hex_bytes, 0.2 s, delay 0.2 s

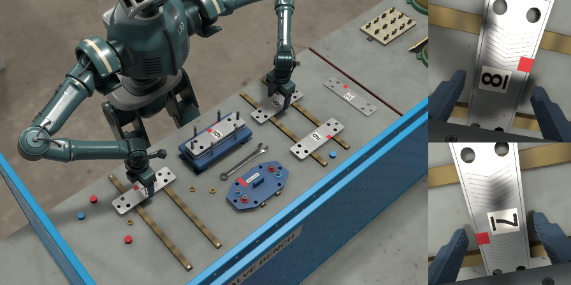R -247 1508 962, 0 100 0, 68 0 -74, 76. L 243 1508 1355, 0 100 0, 63 0 -78, 76. Base. Camera 2364, 0 80 61, 100 0 0

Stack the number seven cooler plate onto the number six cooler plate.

8047FD8208008008004FC8008008008008008004FA800800800
